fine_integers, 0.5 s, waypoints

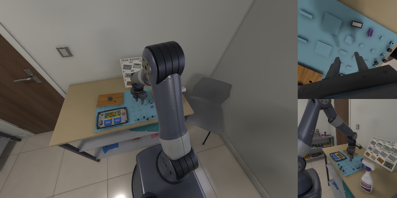R 492 84 64, 0 1 -100, -75 -67 0, 42. Base. Camera 15 135 675, 61 -16 -77, -25 -97 0
49246,8421,6359,-28642,12802,42,4224,0,0,0

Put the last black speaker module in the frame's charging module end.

50444,-239,5306,-24525,19634,-14,4224,-1,-11,-4
